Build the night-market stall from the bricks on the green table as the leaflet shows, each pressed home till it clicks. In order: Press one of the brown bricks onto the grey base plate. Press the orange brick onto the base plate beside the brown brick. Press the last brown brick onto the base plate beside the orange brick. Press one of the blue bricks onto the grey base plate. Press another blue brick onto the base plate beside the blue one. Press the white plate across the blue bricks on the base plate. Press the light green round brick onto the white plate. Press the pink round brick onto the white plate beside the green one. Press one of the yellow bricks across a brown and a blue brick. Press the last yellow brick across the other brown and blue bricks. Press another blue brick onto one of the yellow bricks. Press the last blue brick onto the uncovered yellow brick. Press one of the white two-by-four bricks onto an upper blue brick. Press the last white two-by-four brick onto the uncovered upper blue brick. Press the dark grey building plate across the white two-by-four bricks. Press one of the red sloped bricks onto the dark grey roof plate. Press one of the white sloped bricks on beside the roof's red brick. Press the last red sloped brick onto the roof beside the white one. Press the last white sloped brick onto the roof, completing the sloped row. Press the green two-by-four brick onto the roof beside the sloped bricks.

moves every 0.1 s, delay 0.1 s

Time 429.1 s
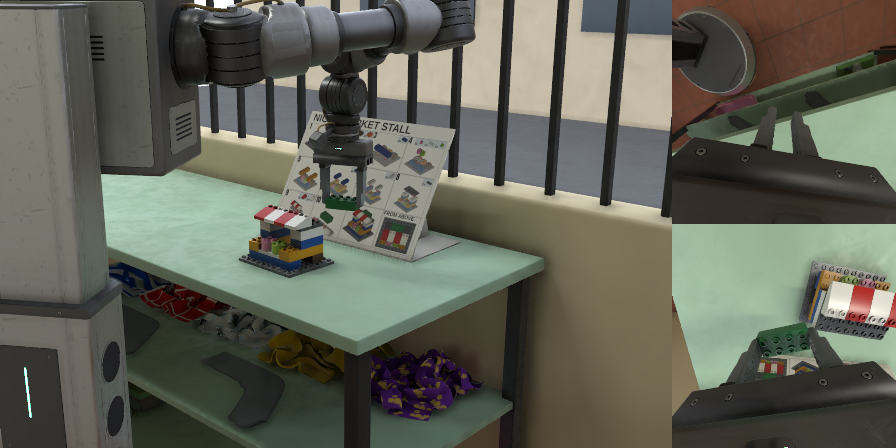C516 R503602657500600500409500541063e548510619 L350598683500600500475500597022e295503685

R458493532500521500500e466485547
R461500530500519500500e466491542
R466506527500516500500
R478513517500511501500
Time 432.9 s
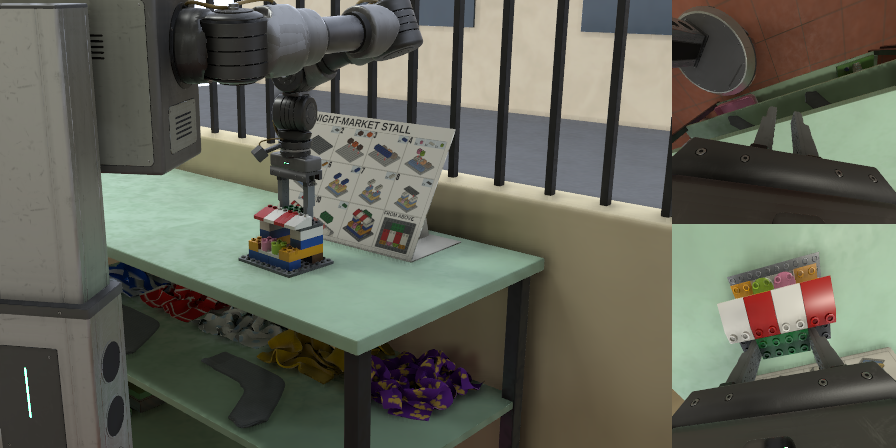C516 R481613673500600500429500570063e527516646 L350598683500600500475500597022e295503685

hold
hold
R500498500
R500489500e499488500
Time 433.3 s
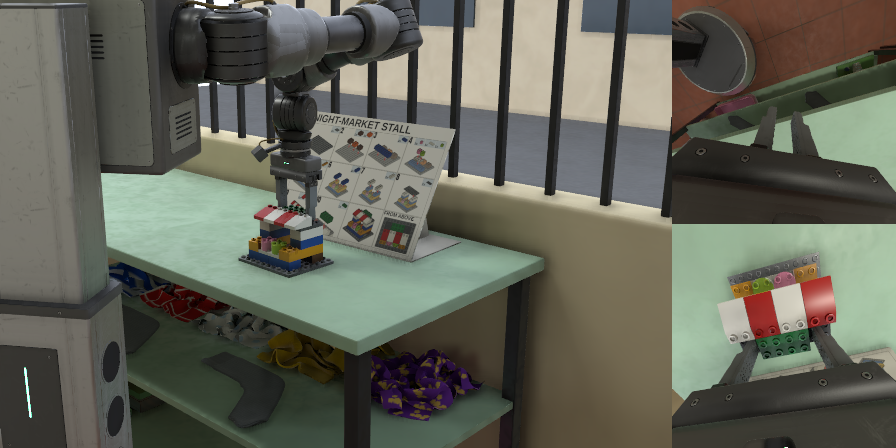C516 R481613673500600500429500570076e527516646 L350598683500600500475500597022e295503685

R501479499e502481497
R507469492
R515463483
R523461475
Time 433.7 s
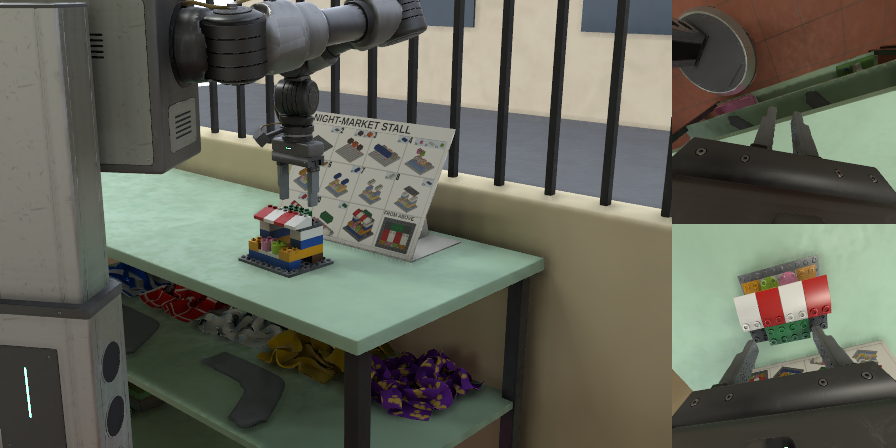C516 R484601670500600501429500571076e531506641 L350598683500600500475500597022e296503685

R528462470e525471462
R528464469e523469459
R525466471e520474459
R520473478
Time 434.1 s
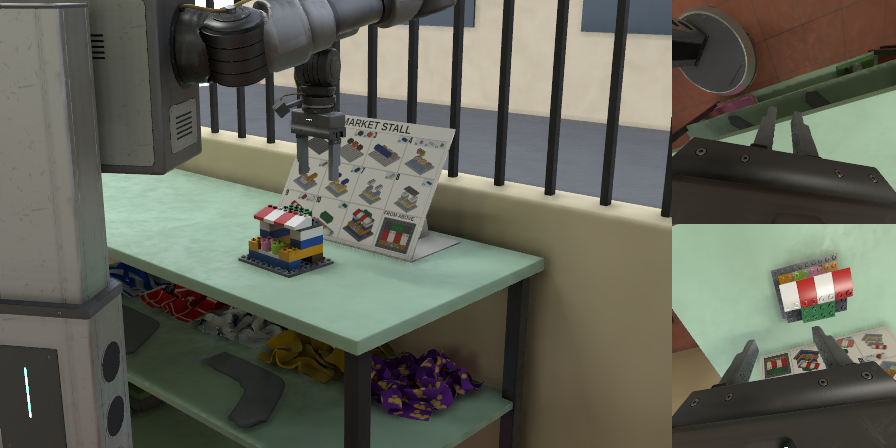C516 R495585657500600501429499571076e541495624 L350598683500600500475500597022e295503685

R514482485
R508491492
hold
hold
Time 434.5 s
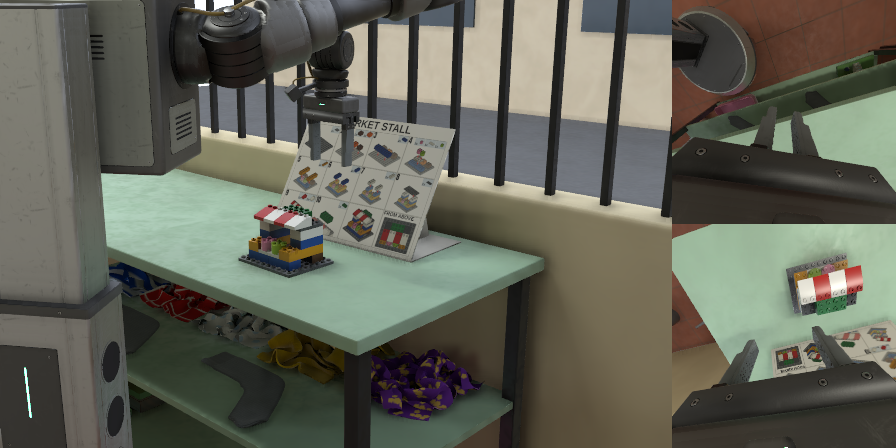C516 R499580653500600501429500570076e545493617 L350598683500600500475500597022e295503685

hold
hold
hold
hold
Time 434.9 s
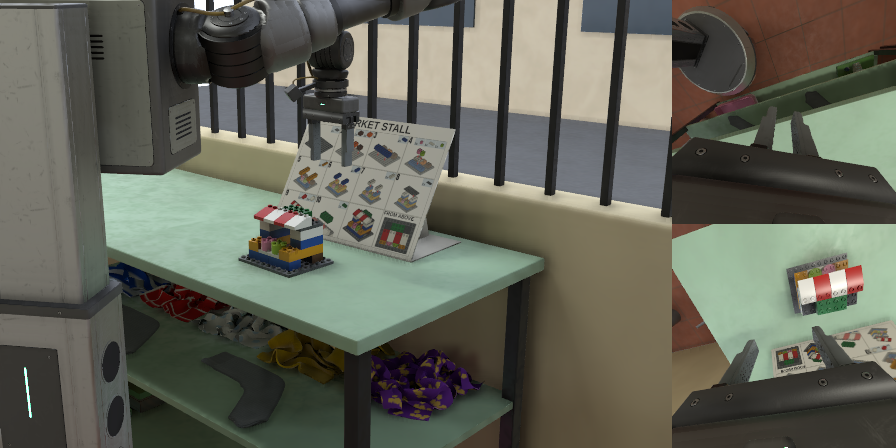C516 R499580653500600500429500570076e544493618 L350598683500600500475500597022e295503685

hold
hold
hold
hold
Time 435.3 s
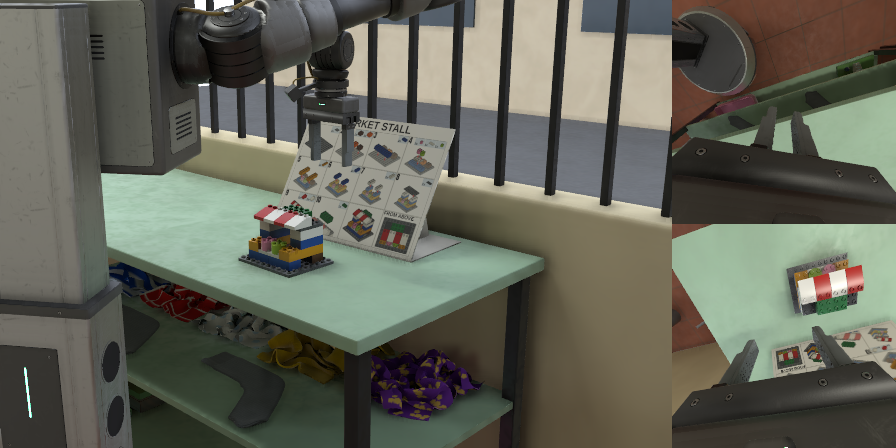C516 R499581653500600500429500570076e544493618 L350598683500600500475500597022e295503685

hold
hold
hold
hold
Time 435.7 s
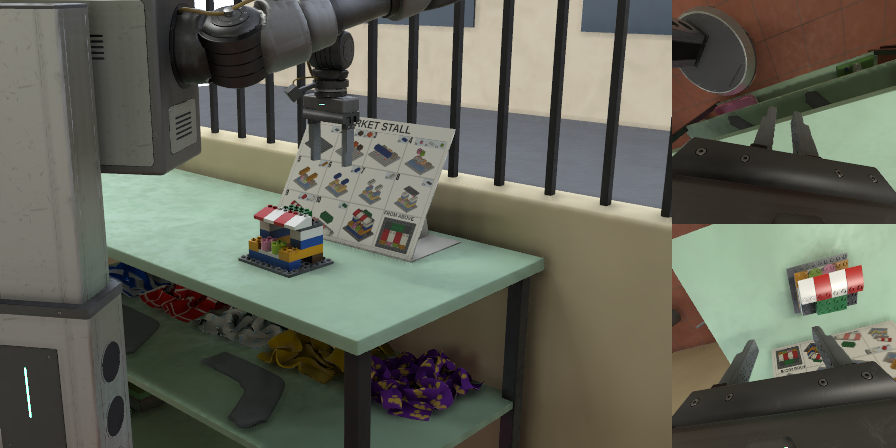C516 R499581653500600500429500570076e544493618 L350598683500600500475500597022e295503685

done
